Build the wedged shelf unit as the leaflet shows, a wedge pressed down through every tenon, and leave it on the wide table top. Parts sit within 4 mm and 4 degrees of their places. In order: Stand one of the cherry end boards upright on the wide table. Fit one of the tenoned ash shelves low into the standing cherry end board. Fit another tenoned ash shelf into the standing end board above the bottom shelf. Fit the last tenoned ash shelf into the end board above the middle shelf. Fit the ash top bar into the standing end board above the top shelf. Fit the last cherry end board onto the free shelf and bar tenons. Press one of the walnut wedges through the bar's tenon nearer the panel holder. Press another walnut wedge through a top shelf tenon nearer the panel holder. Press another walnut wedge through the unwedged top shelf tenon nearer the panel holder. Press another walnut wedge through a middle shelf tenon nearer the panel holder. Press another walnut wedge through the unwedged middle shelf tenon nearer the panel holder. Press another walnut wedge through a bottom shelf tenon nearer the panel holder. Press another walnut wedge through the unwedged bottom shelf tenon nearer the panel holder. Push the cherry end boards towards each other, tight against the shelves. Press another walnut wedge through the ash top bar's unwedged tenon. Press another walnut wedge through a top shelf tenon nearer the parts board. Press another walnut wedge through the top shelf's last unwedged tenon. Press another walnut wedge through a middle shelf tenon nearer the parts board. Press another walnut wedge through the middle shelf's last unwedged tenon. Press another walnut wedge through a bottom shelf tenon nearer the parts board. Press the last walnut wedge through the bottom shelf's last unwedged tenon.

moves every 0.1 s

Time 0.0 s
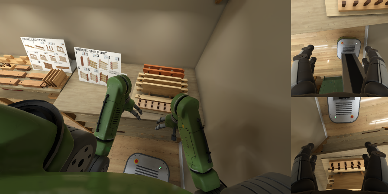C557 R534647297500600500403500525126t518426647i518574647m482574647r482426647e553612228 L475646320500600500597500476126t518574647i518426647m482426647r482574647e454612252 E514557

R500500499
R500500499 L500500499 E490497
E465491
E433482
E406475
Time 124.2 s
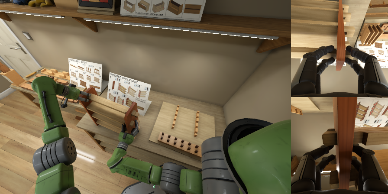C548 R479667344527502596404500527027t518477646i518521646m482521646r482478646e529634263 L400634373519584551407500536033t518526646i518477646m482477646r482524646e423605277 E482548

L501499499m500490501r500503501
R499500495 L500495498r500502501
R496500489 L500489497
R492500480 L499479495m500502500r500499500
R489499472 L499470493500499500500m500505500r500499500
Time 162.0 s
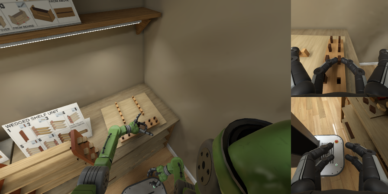C548 R511752274433571478469500595030t518477646i518523646m482523646r482477646e541643249 L501699356581541543547499412126t518601630i518399630m482490646r482510646e450635262 E482548

hold
hold
Lt500501500
hold
hold
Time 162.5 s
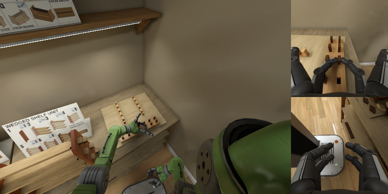C548 R511752274433571478469500595030t518477646i518523646m482523646r482477646e541643249 L501699356581541543547499412126t518602630i518399630m482490646r482510646e450635262 E482548

L500496499
L500491499
L500483499
L500475499
L498462499501501500500
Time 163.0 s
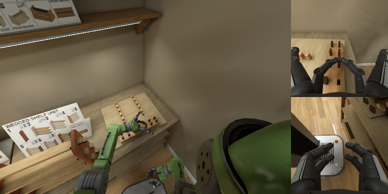C548 R511752274433571478469500595030t518477646i518523646m482523646r482477646e541643249 L501690356580541543547500412126t518602630i518399630m482490646r482510646e450634259 E482548

L496451499
L494441498501502499500
L492436498501502498500
L487436497501503497500
L482438496501505496500
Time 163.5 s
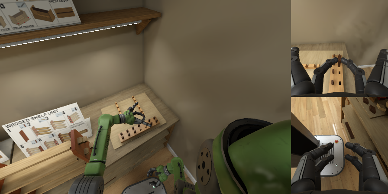C548 R511752275433571478469500595030t518477646i518523646m482523646r482477646e541643250 L496658355583538541544500410126t518602630i518399630m482490646r482510646e449628253 E482548

L473441496502507494500
L465444495502508492500
L460446494503508492500
L459446494503509492500
L459447493503510492500
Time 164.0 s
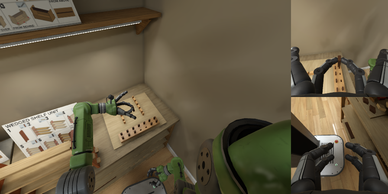C548 R511752275433571478469500595030t518477646i518523646m482523646r482477646e541643250 L477628352592525530531499405126t518602630i518399630m482490646r482510646e442620258 E482548

L459448494503509491500
L460450494503509492500
L464453494503508493500
L474465495502506494500
L483478497501504496500
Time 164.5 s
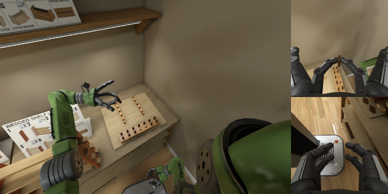C548 R511752274433571478469500595030t518477646i518523646m482523646r482477646e541643249 L460606349597513519520500402126t518602630i518399630m482490646r482510646e432609267 E482548

L492489498
hold
hold
hold
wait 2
B500503501
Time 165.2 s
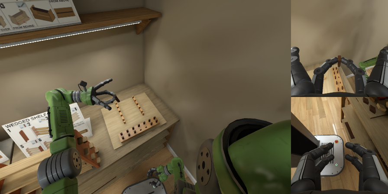C548 R511752274433571478469500595030t518477646i518523646m482523646r482477646e541643249 L458604349598512518518500402126t518602630i518399630m482490646r482510646e430608269 E482548

B499510503
B498517505
B497524507
B496531509
B495537511
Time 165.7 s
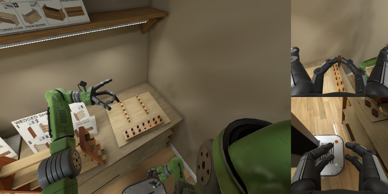C548 R510752274433571478469500595030t518477646i518523646m482523646r482477646e540643248 L458604348598512518518500402126t518602630i518399630m482490646r482510646e429608268 E482548

B494542513
B494547514
B493552515
B493556517
B492559518
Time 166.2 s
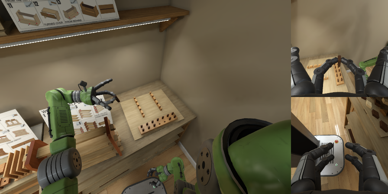C548 R511752274433571478469500595030t518477646i518523646m482523646r482477646e540643249 L458604349598512518518500402126t518602630i518399630m482490646r482510646e429608268 E482548

B492562519
L499499498 B491564519
B491565519
B491565519
B492564520
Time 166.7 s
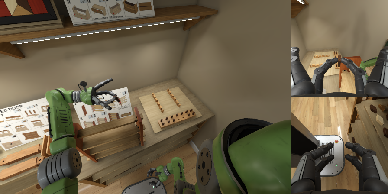C548 R511752274433571478469500595030t518477646i518523646m482523646r482477646e541643249 L458604349598512518518500402126t518602630i518399630m482490646r482510646e430608269 E482548

B492563520
B492561519
B492559517
B492555516
B493551515
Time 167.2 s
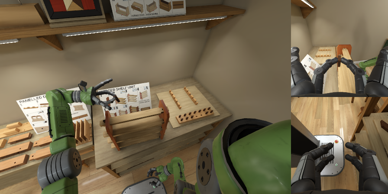C548 R512752274433571478469500595030t518477646i518523646m482523646r482477646e542643249 L459604349598511518518500402126t518602630i518399630m482490646r482510646e431608269 E482548

B494546514
B495541513
B496535511
B496529509
B497523506
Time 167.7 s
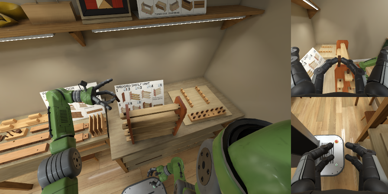C548 R512752275433571478469500595030t518477646i518523646m482523646r482477646e542643250 L459604349598511518518500402126t518602630i518399630m482490646r482510646e431608269 E482548

B498516504
B499508502
hold
hold
hold
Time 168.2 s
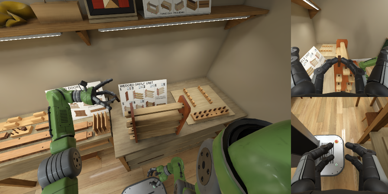C548 R511752275433571478469500595030t518477646i518523646m482523646r482477646e541643250 L459604349598512518518500402126t518602630i518399630m482490646r482510646e430608269 E482548

hold
hold
hold
L499510498500500498500
L499524498501500496500
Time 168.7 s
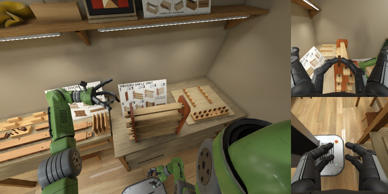C548 R511752274433571478469500595030t518477646i518523646m482523646r482477646e541643250 L458605349598511518518500402126t518602630i518399630m482490646r482510646e430609269 E482548

L498541497501500494500
L497554497501500492500
L498557497501500491500
L501552497501500492500
L509536499501499495500
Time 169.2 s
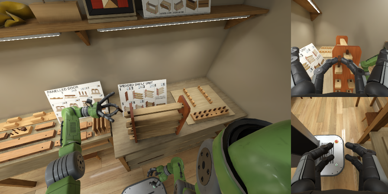C548 R511752274433571478469500595030t518477646i518523646m482523646r482477646e541643249 L457631348598496518518499402126t518602630i518399630m482490646r482510646e429618269 E482548

L517520501
L519509502500500500500
L517504502
L512501501
L506500500
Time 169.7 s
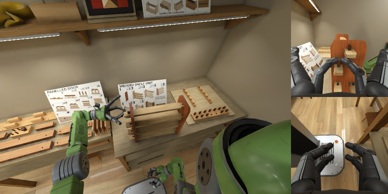C548 R511752274433571478469500595030t518477646i518523646m482523646r482477646e541643249 L465637349598494518518499402126t518602630i518399630m482490646r482510646e432621269 E482548

L502500500
hold
hold
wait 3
L501499499
hold
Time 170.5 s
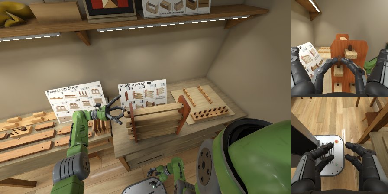C548 R511752274433571478469500595030t518477646i518523646m482523646r482477646e541643249 L466637349598494518518499402126t518602630i518399630m482490646r482510646e433621269 E482548

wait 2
L502501499
L504502500501500501500
L505502500500500504500
L506502500499500507500
L507502500498500510500
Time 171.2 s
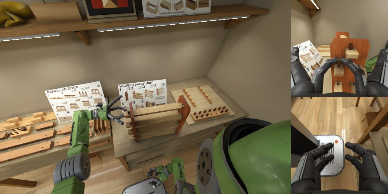C548 R511752274433571478469500595030t518477646i518523646m482523646r482477646e541643249 L468639350598500518518500402126t518602630i518399630m482490646r482510646e434621269 E482548

L507500500498500512500
L508498500498500513500
L508498501497500513500
L508499501497500513500
L507500500498500512500
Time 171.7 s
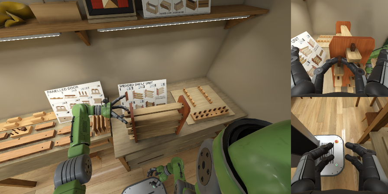C548 R511752274433571478469500595030t518477646i518523646m482523646r482477646e541643249 L472640351596523517518499402126t518602630i518399630m482490646r482510646e436619267 E482548

L505500500499500509500
L504501500499500506500
hold
L501500499500500501500
hold
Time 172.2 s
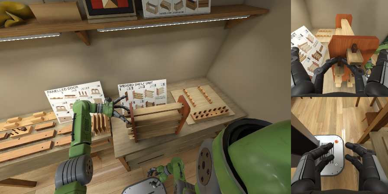C548 R511752274433571478469500595030t518477646i518523646m482523646r482477646e541643249 L473641351593533517518499402126t518602630i518399630m482490646r482510646e438618267 E482548

hold
L501500499500500501500
L501501499500500503500
L502502499499501504500
L503503499499501504500
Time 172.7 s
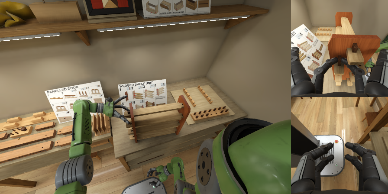C548 R511752274433571478469500595030t518477646i518523646m482523646r482477646e541643249 L474641351592536516518499402126t518602630i518399630m482490646r482510646e438618267 E482548

L502505499
L500508499
L500509499500500499500
L500508499500500498500
L500506499
